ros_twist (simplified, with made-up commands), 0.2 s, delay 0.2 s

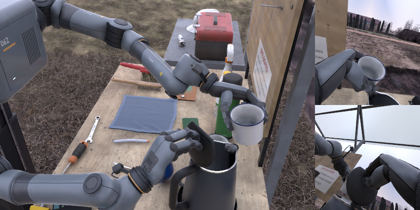R 669 -215 289, 76 62 -16, 14 9 99, 5, tips 17 36 123, 24 55 125, 6 61 125, -13 50 121. L 810 -104 281, 35 -71 -61, -93 -32 -16, 74, tips 16 -4 124, 28 -93 125, 6 -95 124, -17 -92 121. Camera 685 -755 761, -14 81 -56, 99 17 -1

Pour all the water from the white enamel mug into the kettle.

right_twist: {linear: {x: 0.000, y: -0.001, z: 0.000}, angular: {x: 0.00, y: 0.00, z: 0.00}}
right_gripper: {position: 0.000}
right_thumb: {thumb_x: 0.000, thumb_y: 0.000, thumb_z: 0.000}
right_index: {index_x: 0.000, index_y: 0.000, index_z: 0.000}
right_middle: {middle_x: 0.000, middle_y: 0.000, middle_z: 0.000}
right_ring: {ring_x: 0.000, ring_y: 0.000, ring_z: 0.000}
left_twist: {linear: {x: -0.003, y: 0.000, z: 0.001}, angular: {x: 0.00, y: 0.00, z: 0.00}}
left_gripper: {position: 0.059}
left_thumb: {thumb_x: 0.008, thumb_y: 0.004, thumb_z: 0.000}
left_index: {index_x: 0.000, index_y: 0.000, index_z: 0.000}
left_middle: {middle_x: 0.000, middle_y: 0.000, middle_z: 0.000}
left_ring: {ring_x: 0.005, ring_y: 0.008, ring_z: 0.005}
